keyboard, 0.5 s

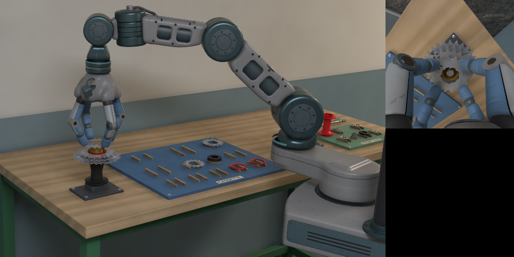R -208 471 1496, 0 100 0, -62 0 79, 53, tips 0 -36 157, 36 0 158, 0 36 158, -36 0 158. Base. Camera 605, 1 28 96, 100 -5 0

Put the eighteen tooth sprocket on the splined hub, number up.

> f8 s1 x15
